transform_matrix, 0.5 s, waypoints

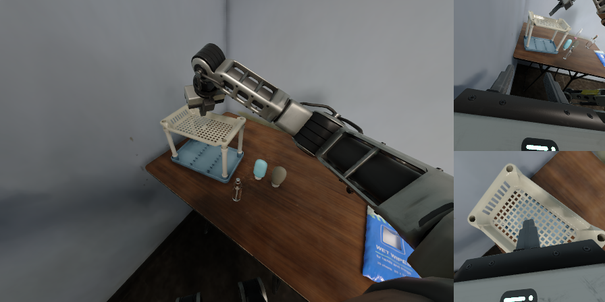R 613 -24 236, 51 12 -85, 22 -97 0, 0. L 324 447 262, 62 -69 -38, -74 -67 0, 60. Base. Head -11 43. Camera 121 -16 505, 71 -14 -69, -19 -98 0
right matrix: 0.830 0.224 0.511 0.613 0.189 -0.975 0.120 -0.024 0.525 -0.003 -0.851 0.236; gripper: 0.000
left matrix: 0.258 -0.740 0.621 0.324 -0.279 -0.672 -0.686 0.447 0.925 0.004 -0.380 0.262; gripper: 0.060
base: 0.000 0.000 0.000
head: -0.191 0.759

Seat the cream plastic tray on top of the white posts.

right matrix: 0.830 0.223 0.511 0.614 0.187 -0.975 0.120 -0.022 0.525 -0.004 -0.851 0.194
left matrix: 0.258 -0.741 0.620 0.324 -0.279 -0.672 -0.686 0.447 0.925 0.004 -0.380 0.262
head: -0.189 0.759
